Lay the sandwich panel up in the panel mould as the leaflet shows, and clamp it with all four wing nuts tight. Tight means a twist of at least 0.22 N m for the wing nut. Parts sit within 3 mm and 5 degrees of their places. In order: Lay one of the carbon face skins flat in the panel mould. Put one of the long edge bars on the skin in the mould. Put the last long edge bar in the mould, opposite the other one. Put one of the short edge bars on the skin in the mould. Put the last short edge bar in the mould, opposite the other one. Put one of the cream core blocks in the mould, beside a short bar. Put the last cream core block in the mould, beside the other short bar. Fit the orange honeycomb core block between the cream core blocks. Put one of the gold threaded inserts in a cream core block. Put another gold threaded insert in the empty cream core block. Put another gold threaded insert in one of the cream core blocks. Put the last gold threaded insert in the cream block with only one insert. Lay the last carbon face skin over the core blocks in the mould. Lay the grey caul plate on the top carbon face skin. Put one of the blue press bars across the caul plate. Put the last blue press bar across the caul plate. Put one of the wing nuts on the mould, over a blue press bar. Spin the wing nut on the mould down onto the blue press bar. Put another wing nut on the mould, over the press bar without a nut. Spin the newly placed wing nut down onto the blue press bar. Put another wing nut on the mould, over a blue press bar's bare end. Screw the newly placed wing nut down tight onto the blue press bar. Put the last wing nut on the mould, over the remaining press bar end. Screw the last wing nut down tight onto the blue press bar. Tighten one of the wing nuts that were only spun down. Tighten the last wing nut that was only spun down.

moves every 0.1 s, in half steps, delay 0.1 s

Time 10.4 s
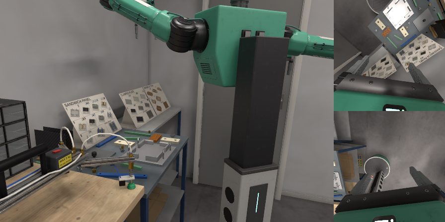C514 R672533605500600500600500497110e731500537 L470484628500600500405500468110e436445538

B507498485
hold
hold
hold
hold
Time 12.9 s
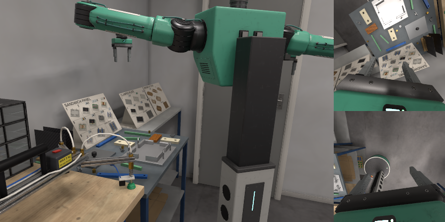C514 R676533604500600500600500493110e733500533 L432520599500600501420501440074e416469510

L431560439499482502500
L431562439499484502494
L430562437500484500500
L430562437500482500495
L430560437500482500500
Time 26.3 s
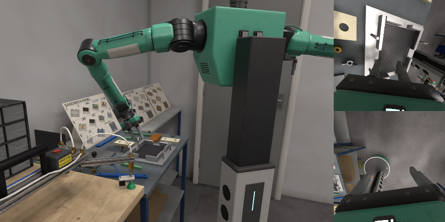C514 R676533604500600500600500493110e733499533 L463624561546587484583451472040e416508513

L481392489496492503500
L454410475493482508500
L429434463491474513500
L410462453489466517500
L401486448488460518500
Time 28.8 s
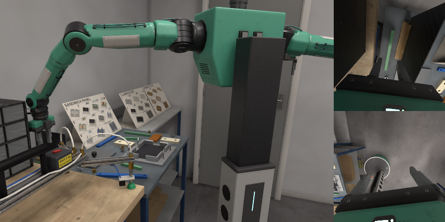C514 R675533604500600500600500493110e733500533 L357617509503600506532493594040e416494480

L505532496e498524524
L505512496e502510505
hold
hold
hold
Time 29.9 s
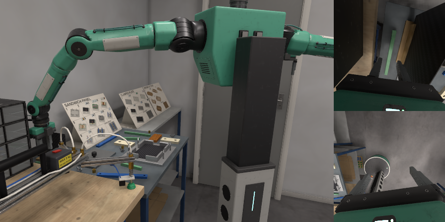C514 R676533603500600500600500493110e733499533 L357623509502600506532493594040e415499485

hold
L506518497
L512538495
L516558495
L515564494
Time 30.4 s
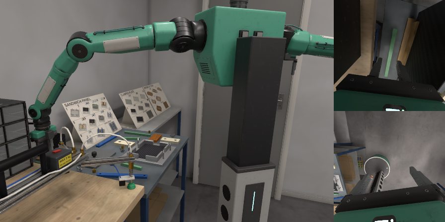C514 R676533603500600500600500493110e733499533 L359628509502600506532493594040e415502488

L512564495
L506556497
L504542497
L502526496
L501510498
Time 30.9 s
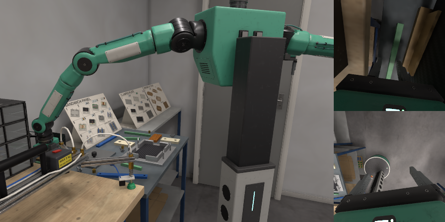C514 R676533604500600500600500493110e733499533 L361643508503600506532493594040e418516495

hold
hold
L501498498500500500460
L501498498
hold
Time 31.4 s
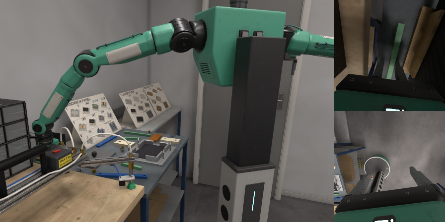C514 R676533604500600500600500493110e733499533 L360644508502600506532493594017e418518496

hold
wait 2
L503474499
L503448499
L499428497
L504424497
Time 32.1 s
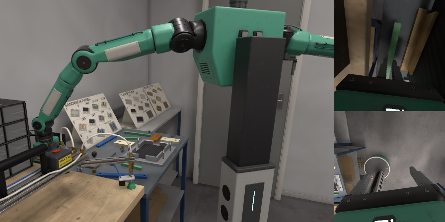C514 R675533604500600500600500493110e733499533 L360639509502600506532493594013e417512493

L508422498
L513422500501496498500
L527422505501490498500
L545428509501484498500
L573442513499476497500
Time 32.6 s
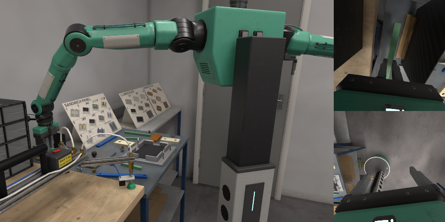C514 R675533604500600500600500493110e733499533 L363620509502600506529493595013e416494478

L593460517497468496500
L605476521496462498500
L611488522498460499500
L614494521499458497500
L615496519497458496500
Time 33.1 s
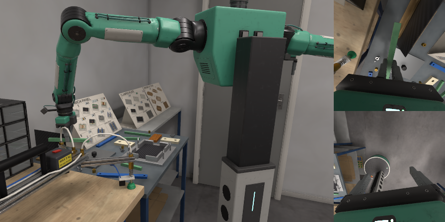C514 R676533603500600500600500493110e733499533 L386610513501600505501495600013e421484463

L613496519497458496500e506490489
L613494519496458498500e504498493
L614492521496458498500e501500498
L614494521498460499500e498506504
L613498523498468499500
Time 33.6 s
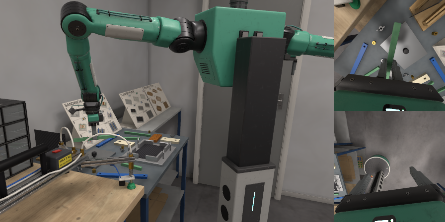C514 R676533604500600500600500493110e733499533 L416609519501600503464497593013e422481461

L607500529498482499500
L596506537498516499500
L580514546498550499500
L557520550500576500500
L538522548502588501500
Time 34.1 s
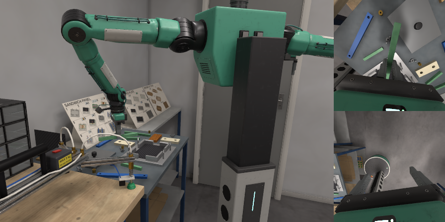C514 R676533603500600500600500493110e733499533 L442611528501600502466498594013e419487469

L528522545502592501500
L526522544502592501500
L526520544501592503500
L527520547502594501500e492532560
L527520547502594501500
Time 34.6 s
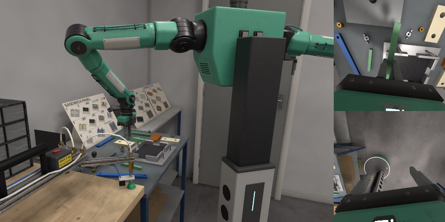C514 R676533604500600500600500493110e733499533 L451617540501600501546499589013e416497483

L527520547502592501500
L529522543500592500500
L526522544500592500500
L526522544502592501500e504524568
L524526543502590501500
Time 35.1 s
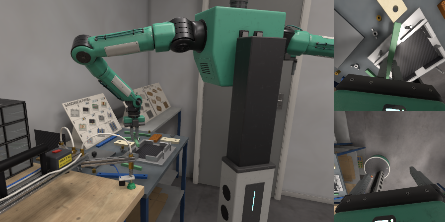C514 R676533604500600500600500493110e733499533 L459624554500600500599500515013e415507503

L519532536500572500500
L514534521500548500500
L509526509500524500500
L504516500
L502510496
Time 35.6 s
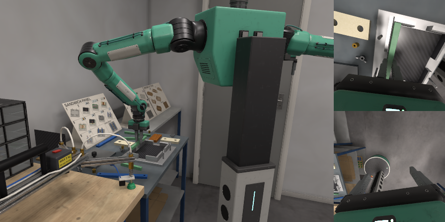C514 R676533604500600500600500493110e733499533 L463632561500600500595500468013e417512513

hold
L501500498
hold
hold
hold
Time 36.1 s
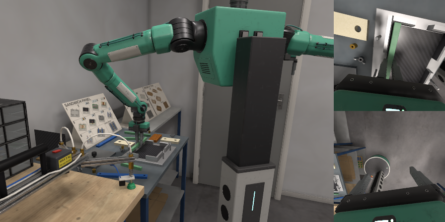C514 R676533604500600500600500493110e733499533 L463633561500600500595500468013e417512514

hold
hold
L499500497
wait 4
L500500500502502501500
L499502502
L498506499
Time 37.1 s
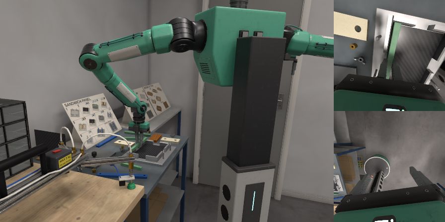C514 R676533604500600500600500493110e733499533 L463633561500600500594501467013e418513514

L498508499
L501510498
L501510498
L501510498
L499510497
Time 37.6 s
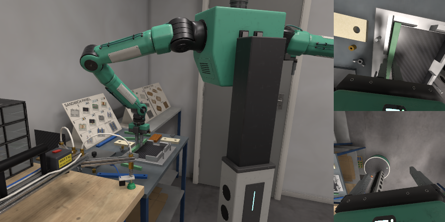C514 R676533604500600500600500493110e733499533 L463636561500600500594501467013e418514515

L499510497
L499508497
L501508498
L501508498
L501508498e503504511
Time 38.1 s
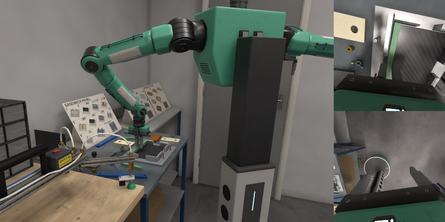C514 R676533604500600500600500493110e733499533 L463639561500600500595501467013e419516516

L500506500e501500510
L500506500
L499506497
L499498497
hold
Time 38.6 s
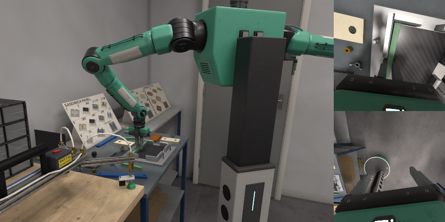C514 R676533604500600500600500493110e733499533 L463640562500600500594501467013e419516517

hold
hold
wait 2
L496498498
L493500501501500498513
hold
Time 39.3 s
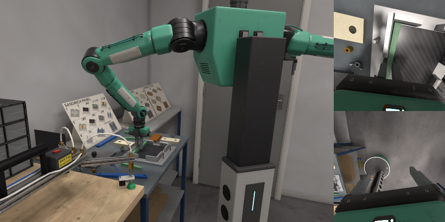C514 R676533604500600500600500493110e733499533 L462640561500600500595500467013e419516517

hold
L501498498
hold
hold
hold
L499472497
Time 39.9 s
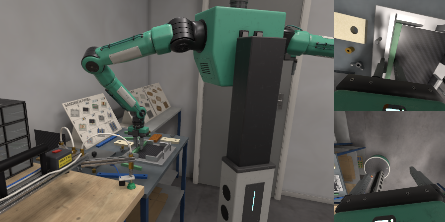C514 R676533604500600500600500493110e733499533 L462640562500600501594500467026e419516517

L499442502500502500500
L497424521500514500500
L495424547500530500500
L489448578500548500500e501474544
L485478601500562500503e511486576
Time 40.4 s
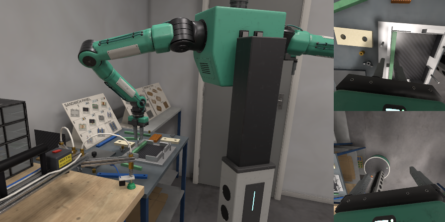C514 R676533603500600500600500493110e733499533 L461625569500600501589500454026e417509514

L486496613500568500500
L486500613500570500500
L485498610502570501500
L483498609502570501500
L485498610502570501500
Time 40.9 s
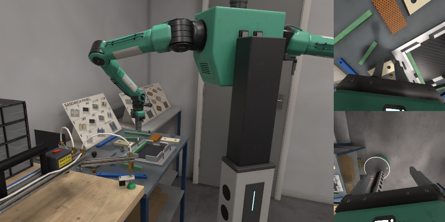C514 R676533604500600500600500493110e733499533 L457624598500600500545500411029e422508535

L485498610502570501503e542510582
L485498610500570500500e545510580
L484498608500568500500e550516575
L489498592503556499500
L490496568503542499500
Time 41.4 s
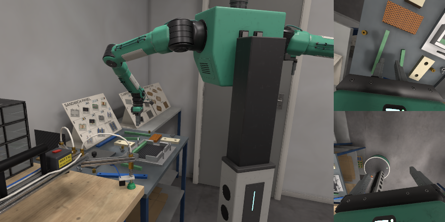C514 R676533604500600500600500493110e733499532 L454623628500600500485500401029e433511555

L493498533502524501500
L498498508502510501500
hold
hold
hold
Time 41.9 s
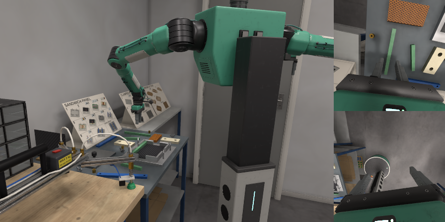C514 R676533603500600500600500493110e733499532 L453623634501600500470501405032e437513560

hold
L494518499
L491538500499500502500
L491558500
L493564501
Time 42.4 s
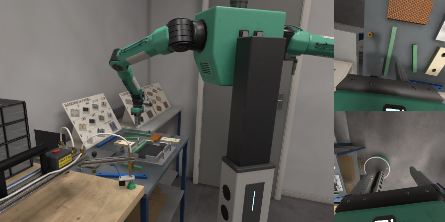C514 R676533604500600500600500493110e733499532 L452629634500600500470500405032e439516561

L492564498
L496554500
L499540497
L499524497
L499512497
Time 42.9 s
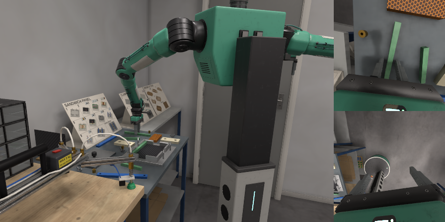C514 R676533604500600500600500493110e733499532 L451643635500600499470499405032e447527564

hold
hold
L499498497500500500468
hold
hold
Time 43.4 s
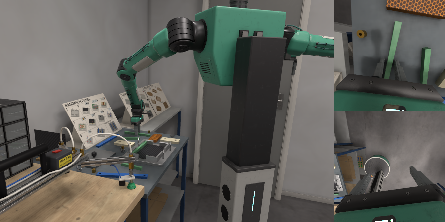C514 R676533604500600500600500493110e733499532 L451644635500600500470500405016e448529564

hold
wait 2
L498472499
L499442497
L502414492500496500500
L510406478500490500500
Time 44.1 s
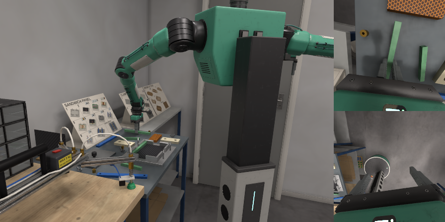C514 R676533604500600500600500493110e733499532 L451639635500600500470500405013e444524563

L522416451500476500500e447428468
L537440424500462500500
L546470407498452499500
L552488401498448499500
L552500396498448499500
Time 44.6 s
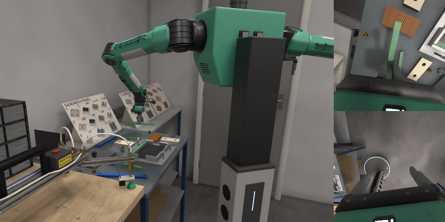C514 R676533604500600500600500493110e733500532 L459621619499600500500500400013e429508551

L551498398501448498500
L551498398501448498500
L553498399498448499500e482504458
L553500399498448499500e485510460
L552500401500448500500e486514458
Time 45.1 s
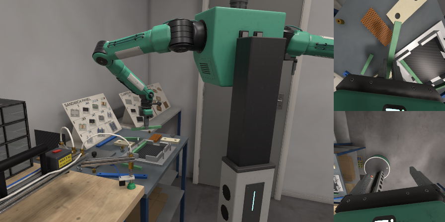C514 R676533604500600500600500493110e733500533 L472621595500600500541501409013e424508540

L551500398500448500500
L550498400498448499500
L550498400498446499500
L551500403500448500500e497528460
L550514404500450500500e504536468
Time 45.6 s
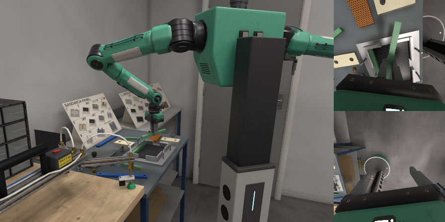C514 R676533604500600500600500493110e733500533 L485621569500600500579500438013e421513528

L545532413500454500500e506544472
L529544438500468500500e513546484
L515548469500484500500e513536498
L504536489e509522505
L500520496
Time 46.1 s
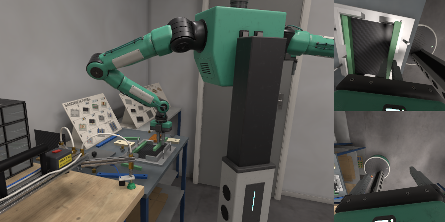C514 R676533603500600500600500493110e733499533 L494630551499600500595501467013e423524522

L498508499
L498504499
hold
L499500497
hold
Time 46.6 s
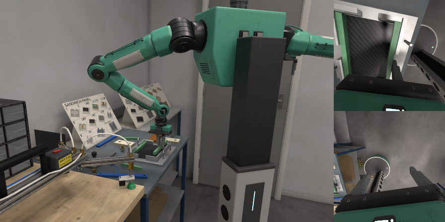C514 R676533604500600500600500493110e733500533 L494633551500600500595500468013e423525523

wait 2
L499500497500498500500
hold
L499504497
L499508497
L501510498
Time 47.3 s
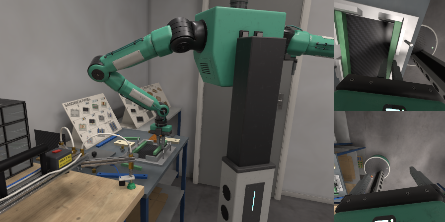C514 R676533604500600500600500493110e733499533 L494634551500600500595500469013e423526523

L501510498
L501510498
L499510497
L498508499
L498508499
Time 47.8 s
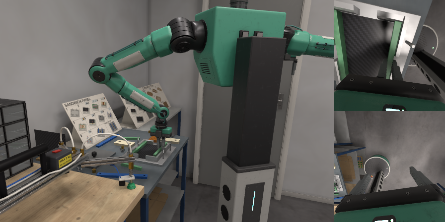C514 R676533604500600500600500493110e733500533 L494637551500600500595500468013e424528523

L500510500
L501510498
L501508498
L499506497
L498506499
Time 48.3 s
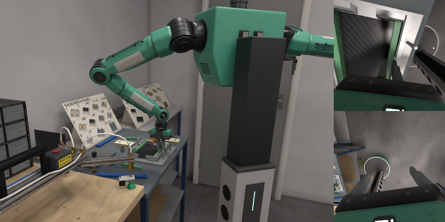C514 R676533604500600500600500493110e733499533 L494640551500600500595500468013e425529523

L499506497
L501506498
L501506498
L499498497500500500500
hold
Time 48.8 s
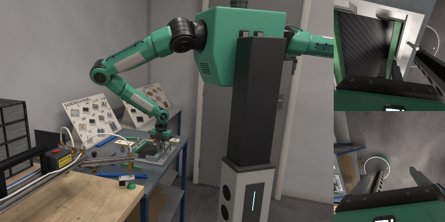C514 R676533603500600500600500493110e733499533 L494641551500600501595501468013e425530523

hold
hold
hold
hold
L505498496
L509500496500500500513
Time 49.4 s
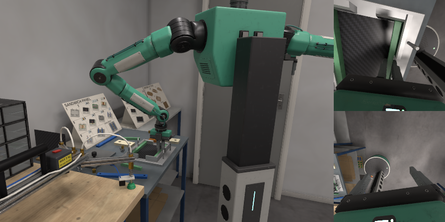C514 R676533604500600500600500493110e733500533 L494641551500600501595501468013e425530523

hold
hold
hold
L499498497
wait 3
L498474499
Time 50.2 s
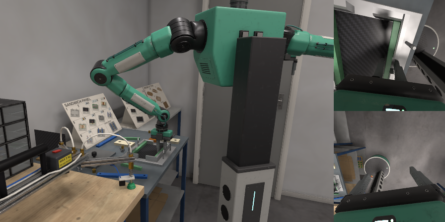C514 R676533604500600500600500493110e733500533 L495641550500600501595501468026e426530523

L493450505500504500500
L473446529500518500500
L452458554500532500500
L436470572500542500500e485442524
L430480578500546500503e489446528
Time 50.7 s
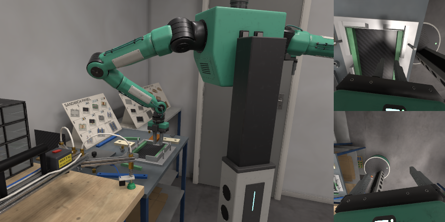C514 R676533603500600500600500493110e733499533 L488630558499600501589501454026e422522523

L428486581500548500500e494454528
L429486580500548500500e498462529
L429484580500548500500e500464530
L429484580501548498500e502466530
L429486580500548500500
